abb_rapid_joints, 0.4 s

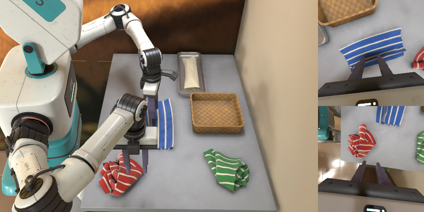R joints 140 59 -120 123 -62 90 -27, 348 -259 142, 0 0 -100, 99 -11 0, 39. L joints 104 26 -97 102 -79 86 60, 430 72 61, 2 -1 -100, -26 -97 1, 46. Torso joints 301. Base. Camera 357 -829 938, 8 72 -68, 99 -10 0
T_ROB_R: MoveAbsJ [139.8,59.4,-119.8,122.5,-62.4,90.4,-27.3], vmax, fine, tool0;
T_ROB_R: g_MoveTo 39.4;
T_ROB_L: MoveAbsJ [104.0,26.1,-97.0,102.2,-78.7,85.7,60.0], vmax, fine, tool0;
T_ROB_L: g_MoveTo 46.3;
Set_torso [301.1];
Set_base [0.0,0.0,0.0];

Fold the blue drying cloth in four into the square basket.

T_ROB_R: MoveAbsJ [139.8,59.3,-119.7,122.5,-62.5,90.3,-27.2], vmax, fine, tool0;
T_ROB_L: MoveAbsJ [102.9,22.5,-98.1,98.1,-78.5,85.3,67.7], vmax, fine, tool0;
Set_base [-0.1,0.0,0.0];
